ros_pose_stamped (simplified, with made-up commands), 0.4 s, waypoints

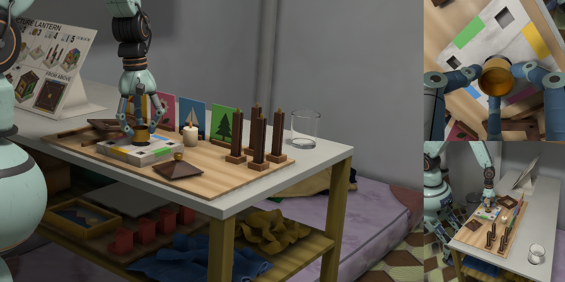R 413 12 855, 3 -11 -99, -34 93 -12, 41, tips 0 -26 146, 26 17 146, -25 15 146. Base. Camera -636 -1018 1298, 76 58 -30, 62 -78 4
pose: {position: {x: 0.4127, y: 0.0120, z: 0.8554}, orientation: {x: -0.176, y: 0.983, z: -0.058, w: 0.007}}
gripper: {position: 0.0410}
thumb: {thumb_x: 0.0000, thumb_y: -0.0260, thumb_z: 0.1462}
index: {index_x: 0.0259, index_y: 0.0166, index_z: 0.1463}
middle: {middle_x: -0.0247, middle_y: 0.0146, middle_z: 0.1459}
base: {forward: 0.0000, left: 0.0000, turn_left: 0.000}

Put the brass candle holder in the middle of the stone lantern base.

pose: {position: {x: 0.4127, y: 0.0120, z: 0.8434}, orientation: {x: -0.173, y: 0.984, z: -0.043, w: 0.008}}
gripper: {position: 0.0268}
thumb: {thumb_x: 0.0000, thumb_y: -0.0100, thumb_z: 0.1397}
index: {index_x: 0.0063, index_y: 0.0033, index_z: 0.1374}
middle: {middle_x: -0.0057, middle_y: 0.0046, middle_z: 0.1379}
base: {forward: 0.0001, left: -0.0001, turn_left: 0.000}
